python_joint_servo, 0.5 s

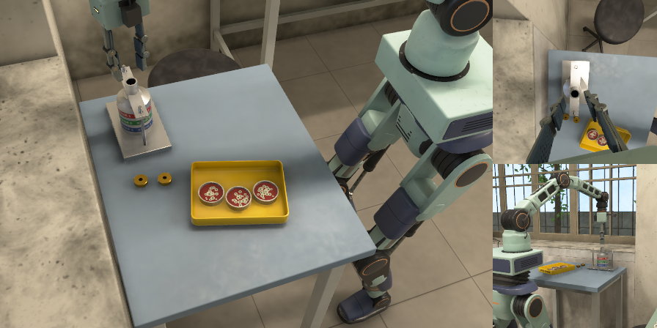R joints 11 52 -9 58 8 71 50, 653 -170 195, 1 0 -100, -93 -36 -1, 45. Torso joints 404. Base. Camera 733 699 929, -24 -58 -78, -95 32 5
arm.servo_j([0.186, 0.900, -0.165, 1.011, 0.136, 1.233, 0.871])
arm.gripper.move(0.045)
torso.move(0.404)
base.move(0.000, 0.000, 0.000)

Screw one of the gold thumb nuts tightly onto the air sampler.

arm.servo_j([0.099, 0.797, -0.069, 1.191, 0.052, 1.148, 0.557])
arm.gripper.move(0.049)
